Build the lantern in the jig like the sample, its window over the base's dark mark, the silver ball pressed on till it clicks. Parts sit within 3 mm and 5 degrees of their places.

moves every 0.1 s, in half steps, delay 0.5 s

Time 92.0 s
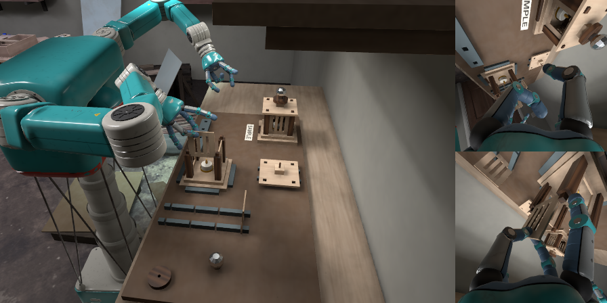C536 R478619425570571495510498599000t500494622i575500622m500506623r425500622e461574359 L497616501544573447576500565054t500533624i483500579m500467624r406500611e433563588

R498524500
R498516500
R498514498
R498508500
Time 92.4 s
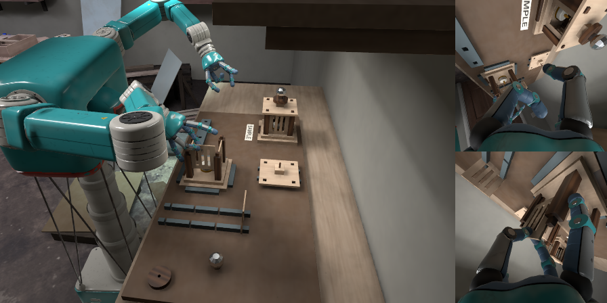C536 R478631425570571495510498599000t500494622i575500622m500506623r425500622e462579360 L497616501544573447576500565054t500533624i483500579m500467624r406500611e433563588

hold
hold
hold
Rt500505497m500492496
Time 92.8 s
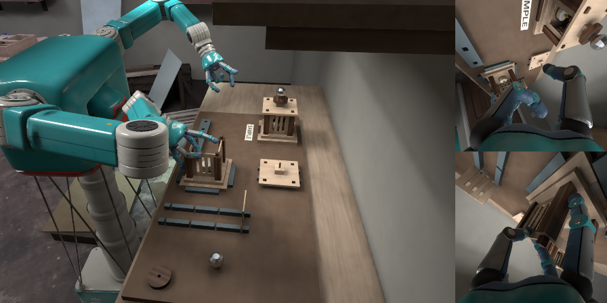C536 R478637425570571494511498599000t500494622i575500622m500506623r425500622e462584361 L497616501544573447576501565054t500533624i483500579m500467624r406500611e433563588

Rt500499500m500499500
Rt500498500m500501500
Rt500498500m500503500
Rt500497500m500504500
Rt500492500i506500497m500509500r494500497
Rt500489500i512500494m500512500r488500494
Ri513500492r488500493
